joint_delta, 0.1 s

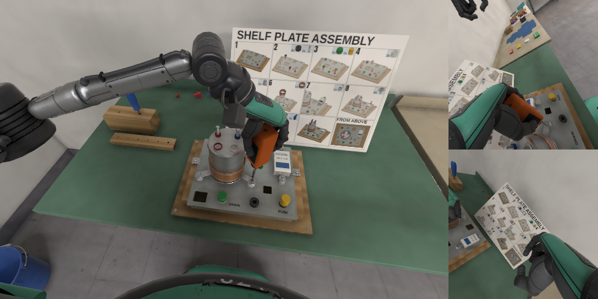R joints 49 68 -5 114 83 -99 11, 427 -330 412, 0 0 -100, 94 34 0, 10, tips 18 29 107, 17 65 108, 6 44 74, -10 40 66, -22 39 59. L joints 75 38 -72 118 79 -66 4, 380 -32 229, -3 0 -100, -29 96 1, 36, tips 24 -20 124, 20 -72 125, 4 -68 125, -12 -64 120, -28 -88 110. Torso joints 308. Base. Head 8 48. Camera 104 12 558, 61 9 -78, 14 -99 -1

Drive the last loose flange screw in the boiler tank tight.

R501499498498499500498501t500500500i500499500m500500500r500500500l501501499 L499502492524438497605485t484476493i502515497m500501500r500500500l500499500 B500500500
